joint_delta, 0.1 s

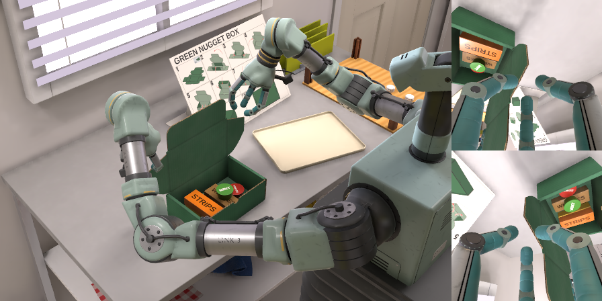R joints 69 19 -37 88 116 -138 -19, 605 -97 229, 24 33 -91, -52 84 17, 27, tips 0 -22 147, 19 11 146, -19 11 147. L joints 68 34 -33 85 121 -134 -38, 610 234 227, 24 -34 -91, 56 82 -16, 27, tips 0 22 147, 19 -11 147, -18 -11 146. Torso joints 411. Base. Camera -323 890 1164, 55 -55 -63, -70 -71 0

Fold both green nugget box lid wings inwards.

R492492519491487501456501t500500500i500500500m500500500 L500501500501501500500501t500500500i500499500m500500500 B500500500
